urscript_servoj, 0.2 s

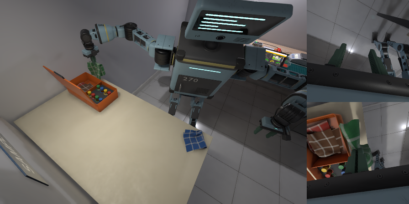R joints 104 133 -89 75 96 -88 53, -24 -790 192, -2 1 -100, -93 36 2, 3. L joints 79 84 -61 129 -93 93 34, 336 389 151, -6 2 -100, -18 -98 0, 54. Torso joints 448. Base. Camera 851 -185 831, -66 -8 -74, -19 98 6
servoj([1.8112, 2.3290, -1.5508, 1.3112, 1.6689, -1.5384, 0.9205]) # right
rq_move(248) # right
servoj([1.3799, 1.4638, -1.0643, 2.2560, -1.6187, 1.6180, 0.5969]) # left
rq_move(129) # left
set_torso([0.448])
set_base([0.000, 0.000, 0.0000])

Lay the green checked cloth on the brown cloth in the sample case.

servoj([1.8315, 2.3230, -1.5790, 1.2953, 1.6603, -1.5241, 0.9179]) # right
rq_move(255) # right
set_base([0.000, 0.000, -0.0001])
